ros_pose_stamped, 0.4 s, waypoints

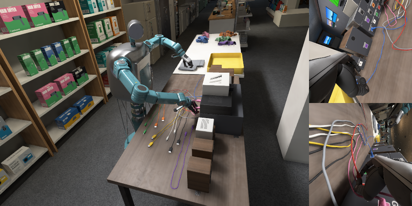R 588 -174 41, 57 3 -82, -5 100 0, 1, tips 17 35 107, 19 57 109, 7 45 63. L 428 369 164, 12 24 -96, -89 45 0, 13, tips 17 -28 106, 17 -67 108, 6 -44 74. Base. Camera 744 -1280 830, -34 78 -52, 94 33 -12
right_pose: {position: {x: 0.5882, y: -0.1745, z: 0.0409}, orientation: {x: -0.024, y: 0.953, z: 0.008, w: 0.301}}
right_gripper: {position: 0.0005}
right_thumb: {thumb_x: 0.0170, thumb_y: 0.0353, thumb_z: 0.1068}
right_index: {index_x: 0.0189, index_y: 0.0571, index_z: 0.1092}
right_middle: {middle_x: 0.0065, middle_y: 0.0445, middle_z: 0.0627}
left_pose: {position: {x: 0.4280, y: 0.3689, z: 0.1642}, orientation: {x: -0.517, y: 0.845, z: 0.073, w: 0.117}}
left_gripper: {position: 0.0127}
left_thumb: {thumb_x: 0.0171, thumb_y: -0.0276, thumb_z: 0.1064}
left_index: {index_x: 0.0174, index_y: -0.0667, index_z: 0.1077}
left_middle: {middle_x: 0.0059, middle_y: -0.0439, middle_z: 0.0743}
base: {forward: 0.0000, left: 0.0000, turn_left: 0.000}

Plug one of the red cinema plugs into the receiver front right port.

right_pose: {position: {x: 0.6025, y: -0.1748, z: 0.0402}, orientation: {x: -0.023, y: 0.954, z: 0.011, w: 0.298}}
right_gripper: {position: 0.0002}
right_thumb: {thumb_x: 0.0220, thumb_y: 0.0640, thumb_z: 0.0846}
right_index: {index_x: 0.0250, index_y: 0.0289, index_z: 0.0848}
right_middle: {middle_x: 0.0066, middle_y: 0.0446, middle_z: 0.0627}
left_pose: {position: {x: 0.4281, y: 0.3688, z: 0.1644}, orientation: {x: -0.517, y: 0.845, z: 0.073, w: 0.117}}
left_gripper: {position: 0.0124}
left_thumb: {thumb_x: 0.0169, thumb_y: -0.0274, thumb_z: 0.1063}
left_index: {index_x: 0.0174, index_y: -0.0667, index_z: 0.1075}
left_middle: {middle_x: 0.0058, middle_y: -0.0441, middle_z: 0.0742}
base: {forward: 0.0000, left: 0.0002, turn_left: 0.000}
